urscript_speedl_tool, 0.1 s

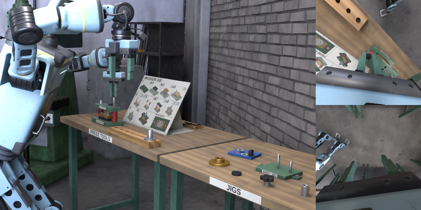R -121 145 1439, 0 100 -1, 77 0 -64, 74. L -226 327 2236, 0 100 0, -91 0 41, 15. Base. Camera 514, 0 17 99, 100 -2 0

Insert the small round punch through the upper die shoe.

speedl(in_tool([0.000, 0.000, 0.000, 0.00, 0.00, 0.00]), a=5) # right
rq_move(84) # right
speedl(in_tool([-0.163, 0.197, -0.033, -0.01, 0.04, 0.07]), a=5) # left
rq_move(255) # left
set_base([0.000, 0.000, 0.00])
